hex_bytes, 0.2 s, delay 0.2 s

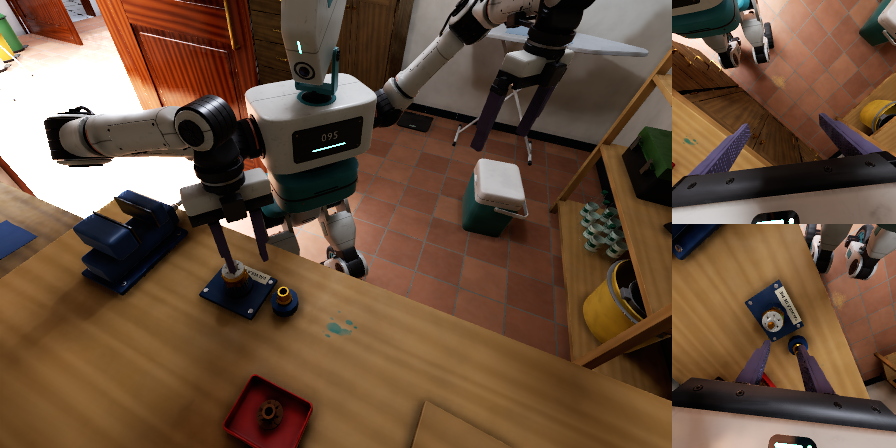R -146 474 349, 7 99 -13, 89 0 46, 50. L 367 340 589, 0 100 0, 88 0 47, 128. Base. Camera 606, 3 73 68, 100 -4 0

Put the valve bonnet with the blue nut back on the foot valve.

73B8A28C28048B675B9BD800800800800800800000800800800
